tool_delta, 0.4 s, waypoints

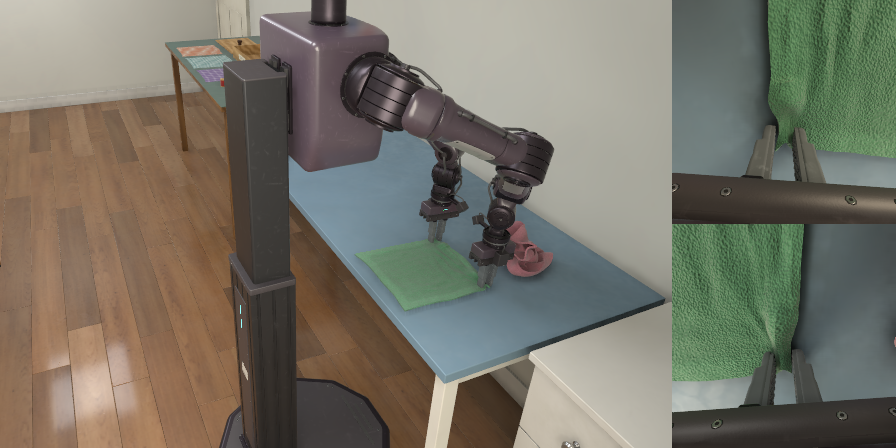R 421 891 1246, -5 100 -2, 90 5 42, 16. L 320 891 1471, -5 100 -2, -90 -5 -42, 17. Base. Camera 1686, 1 50 87, 100 -2 0

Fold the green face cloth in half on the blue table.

R499495503500500500492 L499504502500500500491 B500500500
